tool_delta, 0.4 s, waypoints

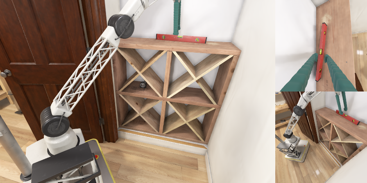R 341 191 1373, 19 87 44, -35 49 -80, 44. Camera 1447, 0 51 86, 100 0 0

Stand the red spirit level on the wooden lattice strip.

R503495569498500500500
